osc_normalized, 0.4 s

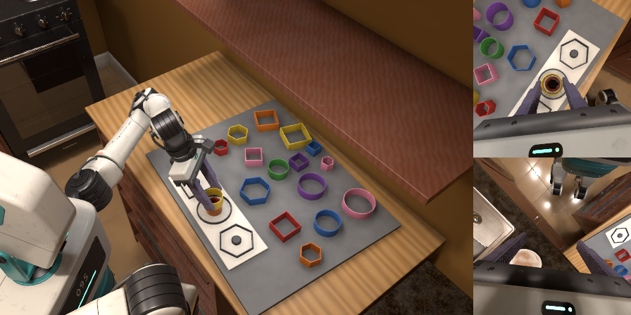R 418 -139 1173, 0 0 -100, 0 100 0, 128. L 345 326 981, 37 -2 -93, -6 -100 0, 53. Base. Camera 553 -322 1911, -14 64 -75, 98 21 0

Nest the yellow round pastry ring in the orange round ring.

[0.000, 0.000, 0.000, 0.000, 0.000, 0.000, -1.00, 0.000, -0.001, -0.167, 0.000, 0.000, 0.000, 0.23, 0.000, 0.000, 0.000]
